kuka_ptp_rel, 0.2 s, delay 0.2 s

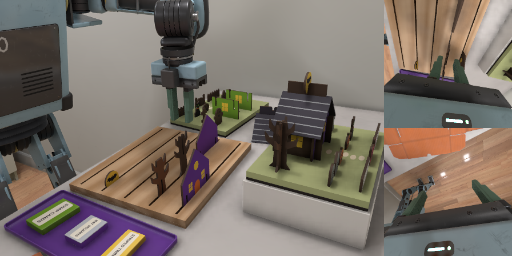R joints 68 102 -48 119 -81 90 -160, 310 -507 1057, 0 0 -100, 0 -100 0, 110. L joints 99 33 -86 90 83 -89 159, 522 168 960, 0 0 -100, 98 22 0, 27. Torso joints 476. Base. Camera 1026 -334 1235, -63 67 -40, 74 67 -5

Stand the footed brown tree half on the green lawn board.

R: PTP_REL {A1 -0.02, A2 -0.05, A3 -0.02, A4 -0.09, A5 -0.02, A6 0.00, A7 -0.05}
L: PTP_REL {A1 -0.37, A2 -0.07, A3 -0.12, A4 -0.27, A5 -0.29, A6 0.33, A7 -0.17}
